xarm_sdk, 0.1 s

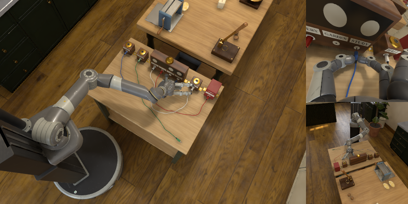R 857 -57 39, 80 15 -58, 37 -88 29, 5, tips 0 -17 159, 30 126 156, 0 11 161, -30 126 156. Camera 310 -525 1466, 22 29 -93, 80 -59 0
arm.set_servo_cartesian([856.9, -56.6, 39.4, 153.2, -49.3, 44.0])
arm.set_gripper_position(26)
arm.move_thumb(0.0, -17.3, 158.7)
arm.move_index(30.3, 125.8, 155.9)
arm.move_middle(0.0, 10.7, 160.7)
arm.move_ring(-30.3, 125.8, 155.6)

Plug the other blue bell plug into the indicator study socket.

arm.set_servo_cartesian([864.3, -53.3, 40.2, 153.2, -49.3, 44.0])
arm.set_gripper_position(0)
arm.move_thumb(0.0, 0.7, 146.3)
arm.move_index(30.3, 128.1, 154.3)
arm.move_middle(0.0, -17.2, 139.4)
arm.move_ring(-30.3, 125.6, 155.8)
